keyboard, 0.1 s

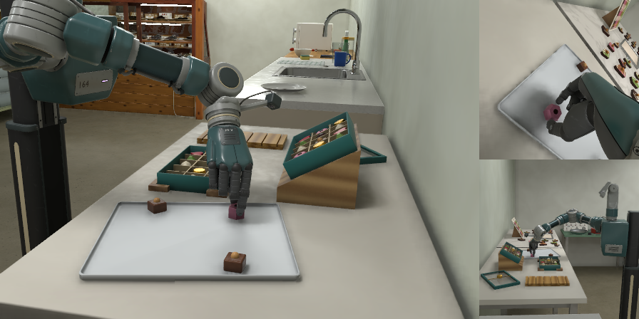R 4 321 798, 0 100 0, 22 0 -98, 19, tips 15 22 124, 15 70 126, 7 44 74, -9 40 66, -21 39 60. Base. Camera 352, 1 29 96, 100 -3 0

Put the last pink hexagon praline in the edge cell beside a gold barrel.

> x5 thumb 1 1 0 index 1 -1 0
